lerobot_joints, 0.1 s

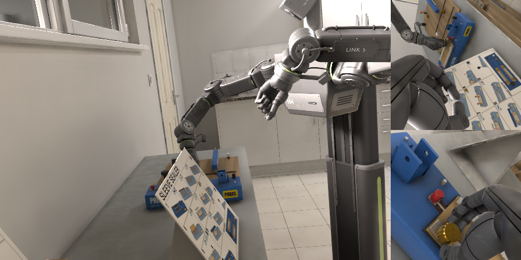R joints 65 67 -93 97 111 -42 -61, 458 -266 85, 0 -2 -100, 28 96 -1, 25, tips 10 20 104, 20 58 105, 5 57 104, -8 34 51, -18 33 46. L joints 123 76 -111 113 122 -64 -92, 471 268 368, 57 -2 -82, 34 92 21, 0, tips 15 -31 91, 16 -48 92, 6 -37 62, -8 -34 56, -18 -33 50. Torso joints 792. Base. Camera 1009 1031 535, -40 -90 -18, -90 42 -13
{"right_j1.pos": 65.3, "right_j2.pos": 66.5, "right_j3.pos": -92.9, "right_j4.pos": 96.7, "right_j5.pos": 110.7, "right_j6.pos": -42.1, "right_j7.pos": -61.5, "right_grip.pos": 31, "right_thumb_x.pos": 10.2, "right_thumb_y.pos": 20.0, "right_thumb_z.pos": 103.9, "right_index_x.pos": 19.7, "right_index_y.pos": 57.9, "right_index_z.pos": 105.2, "right_middle_x.pos": 5.0, "right_middle_y.pos": 56.7, "right_middle_z.pos": 104.4, "right_ring_x.pos": -7.9, "right_ring_y.pos": 33.6, "right_ring_z.pos": 51.2, "right_little_x.pos": -17.9, "right_little_y.pos": 32.7, "right_little_z.pos": 45.8, "left_j1.pos": 123.3, "left_j2.pos": 76.1, "left_j3.pos": -111.4, "left_j4.pos": 112.6, "left_j5.pos": 121.9, "left_j6.pos": -64.1, "left_j7.pos": -92.4, "left_grip.pos": 0, "left_thumb_x.pos": 14.8, "left_thumb_y.pos": -31.0, "left_thumb_z.pos": 90.7, "left_index_x.pos": 16.0, "left_index_y.pos": -47.6, "left_index_z.pos": 92.0, "left_middle_x.pos": 5.6, "left_middle_y.pos": -36.8, "left_middle_z.pos": 62.4, "left_ring_x.pos": -8.5, "left_ring_y.pos": -34.0, "left_ring_z.pos": 55.5, "left_little_x.pos": -18.3, "left_little_y.pos": -33.2, "left_little_z.pos": 50.2, "t1.pos": 791.9, "forward.pos": 0.0, "left.pos": 0.0, "turn_left.pos": 0.0}

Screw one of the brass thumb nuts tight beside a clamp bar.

{"right_j1.pos": 65.5, "right_j2.pos": 57.6, "right_j3.pos": -89.2, "right_j4.pos": 83.8, "right_j5.pos": 118.3, "right_j6.pos": -66.1, "right_j7.pos": -93.8, "right_grip.pos": 23, "right_thumb_x.pos": 12.8, "right_thumb_y.pos": 24.1, "right_thumb_z.pos": 104.5, "right_index_x.pos": 19.7, "right_index_y.pos": 53.4, "right_index_z.pos": 105.2, "right_middle_x.pos": 5.0, "right_middle_y.pos": 53.7, "right_middle_z.pos": 105.4, "right_ring_x.pos": -7.9, "right_ring_y.pos": 33.7, "right_ring_z.pos": 55.4, "right_little_x.pos": -17.9, "right_little_y.pos": 32.7, "right_little_z.pos": 50.3, "left_j1.pos": 123.3, "left_j2.pos": 76.1, "left_j3.pos": -111.4, "left_j4.pos": 112.5, "left_j5.pos": 121.9, "left_j6.pos": -64.1, "left_j7.pos": -92.4, "left_grip.pos": 0, "left_thumb_x.pos": 14.8, "left_thumb_y.pos": -31.1, "left_thumb_z.pos": 90.7, "left_index_x.pos": 16.0, "left_index_y.pos": -47.7, "left_index_z.pos": 92.1, "left_middle_x.pos": 5.5, "left_middle_y.pos": -36.8, "left_middle_z.pos": 62.5, "left_ring_x.pos": -8.5, "left_ring_y.pos": -34.0, "left_ring_z.pos": 55.6, "left_little_x.pos": -18.2, "left_little_y.pos": -33.2, "left_little_z.pos": 50.2, "t1.pos": 791.9, "forward.pos": 0.0, "left.pos": 0.0, "turn_left.pos": 0.0}
